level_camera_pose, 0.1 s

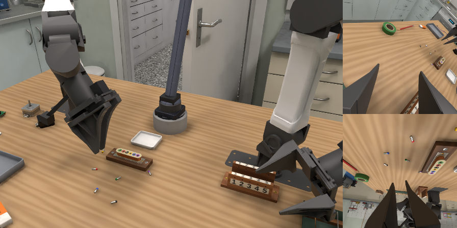R -159 370 504, 53 77 -35, 27 24 93, 21. L 172 348 355, -88 45 -14, -30 -32 90, 75. Camera 457, 0 50 87, 100 0 0
R460593376553577465527524593021 L543587339412545486470468590075

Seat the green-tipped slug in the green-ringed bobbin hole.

R463596373556581483505517598021
